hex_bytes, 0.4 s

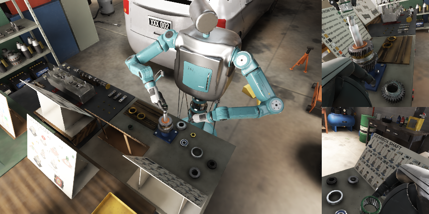R -13 823 757, 50 87 -4, -9 0 -100, 17, tips 15 25 124, 15 68 125, 7 45 63. L 187 973 768, -5 89 46, 99 0 10, 59, tips 15 5 125, 15 -94 127, 6 -44 74. Base. Camera 1105, -3 74 68, 100 4 0

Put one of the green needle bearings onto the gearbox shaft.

7687F7904800800800FB7800800800800800800800800800800800800800800800617800800800800800800800800800800800800
